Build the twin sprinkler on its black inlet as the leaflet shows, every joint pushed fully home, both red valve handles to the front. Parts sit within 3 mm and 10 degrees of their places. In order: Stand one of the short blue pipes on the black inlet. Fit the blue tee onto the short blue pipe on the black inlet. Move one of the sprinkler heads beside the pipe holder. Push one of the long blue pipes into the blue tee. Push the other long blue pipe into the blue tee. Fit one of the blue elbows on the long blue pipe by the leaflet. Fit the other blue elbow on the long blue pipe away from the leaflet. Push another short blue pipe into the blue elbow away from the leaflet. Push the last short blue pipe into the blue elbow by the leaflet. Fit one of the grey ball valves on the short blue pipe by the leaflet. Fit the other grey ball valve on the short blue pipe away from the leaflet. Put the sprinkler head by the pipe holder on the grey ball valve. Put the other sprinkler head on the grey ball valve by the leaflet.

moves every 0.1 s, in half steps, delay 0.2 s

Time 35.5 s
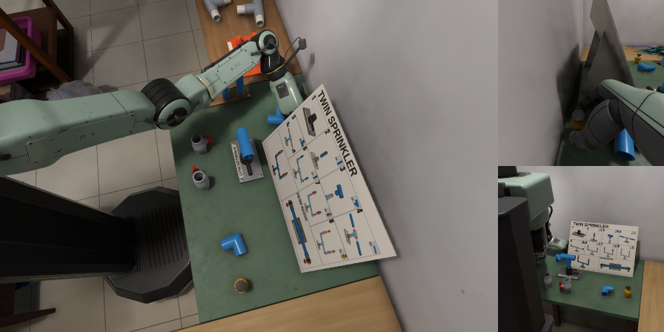C569 R544691368559581501502500400038t519527649i530584650m508585650r486549579e443636341

Ri500493500m500495500
Rt500499500i500499499m500495500
Rt500502500i500496499m500499500
Rt501508498i500495498m500498498r500500499
Rt501515497i499492498m500496498r500500496
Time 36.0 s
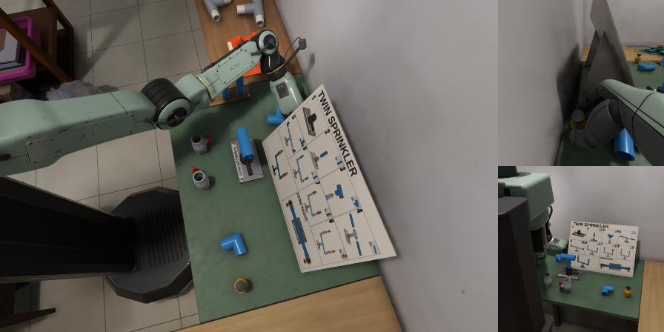C569 R544691368559581501502500400031t519528649i531577650m508578650r486549579e443636341

R500498500t501513497i499494498
R500488500i499493499r500500496
R500478500t502512498r500500497
R500470500i499492498r500500497
R500466500r500501497
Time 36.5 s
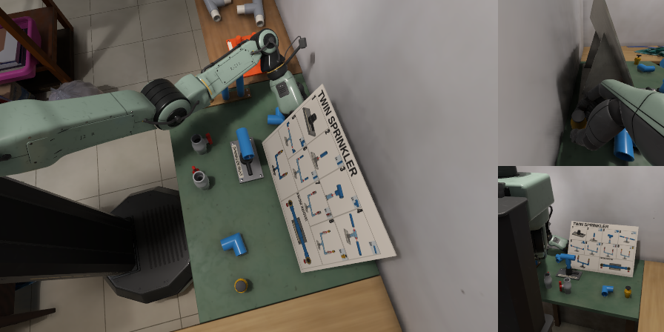C569 R544690368559581501502500400028t519530648i531577651m508578650r486549575e443636341

R500466500
R500470500t502513497r500501497
R500482500r500501497
Rm500495498r500501497
Rr500501498
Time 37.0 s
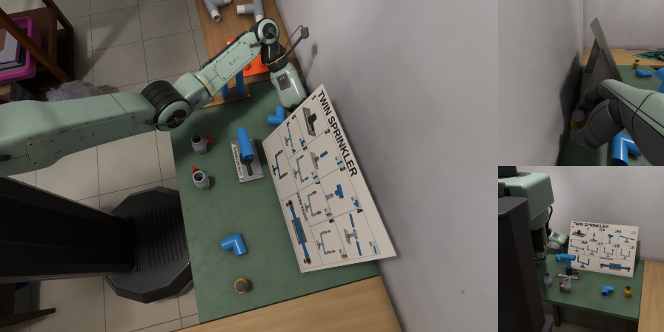C569 R544681368559581501502500400028t519530649i531576650m508578650r486550570e442637340

Rt502514497r500501498
Rr500501499
Ri498492498
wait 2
R476498501500496500500
R450494503502490499500
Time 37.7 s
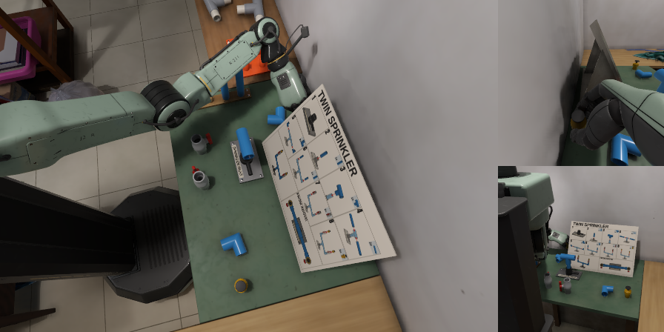C569 R544681368559581501502500400028t519530649i531577650m508578650r486552567e442637340

R436490506501486497500
R435488504501486497500t503516496i499490497m500494498
R433486505501484497500
R428480504500482496500
R423472504498482496500
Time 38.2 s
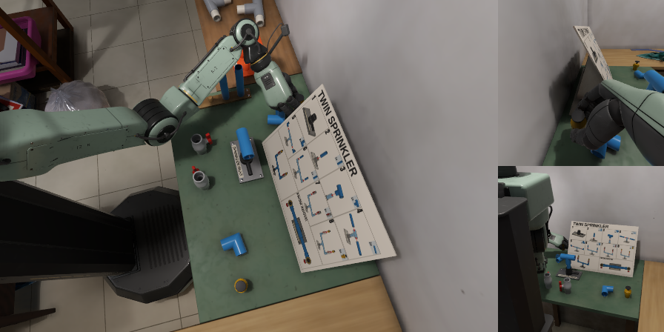C569 R531679370560580508511501401028t519530649i531577651m508578650r486552567e431650335

R420466503499480498500
R418460502501478497500
R411458498499476498500
R408456496499474498500
R405462490499472498500
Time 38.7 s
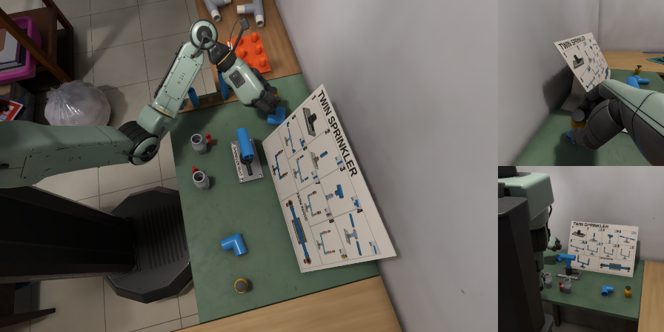C569 R509670371559578520530501405028t520531649i532576650m508578650r486552567e415664327

R403470487497472499500
R402486485498472501500
R401500483496474502500
R402514481496476502500
R403528478497476504500
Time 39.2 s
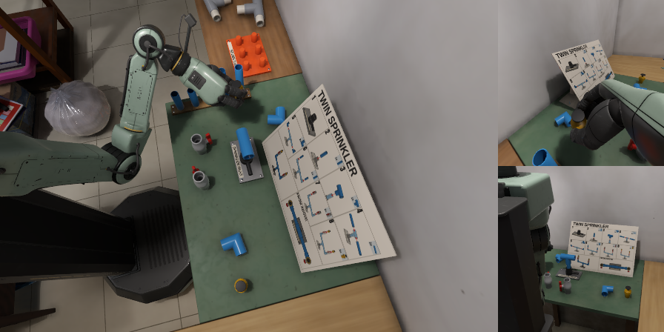C569 R482661369553578534554500416028t520531649i532576650m508578650r486552567e399673315

R408542478497478504500
R412552478499482503500
R417556480500484504500
R423560481498486505500
R434560485499488503500
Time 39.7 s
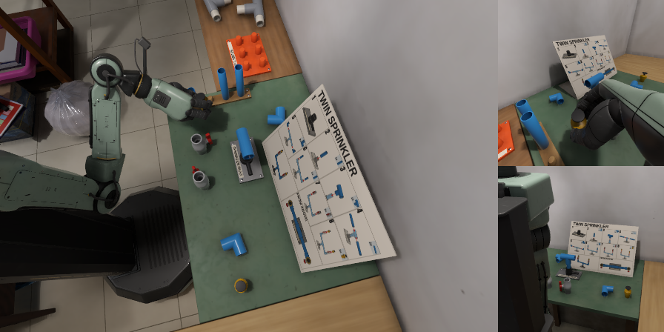C569 R456670364544579542571499429028t520531649i532576650m508578650r486552567e385678293

R448558486499490503500
R466554491499494503500
R482550496499496503500
R493536499
R500520500
